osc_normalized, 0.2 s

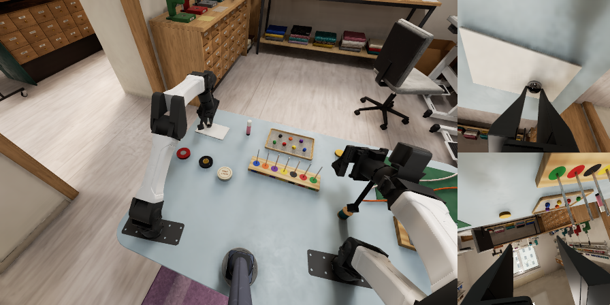R 349 -305 122, 86 19 -48, -16 98 10, 75. L 577 245 22, 29 -4 -96, 11 99 -1, 23. Camera -85 15 640, 62 12 -77, 19 -98 0

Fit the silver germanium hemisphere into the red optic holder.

[0.000, 0.000, 0.000, 0.000, 0.000, 0.000, -1.00, -0.011, 0.002, 0.029, 0.002, 0.004, 0.000, 0.40]
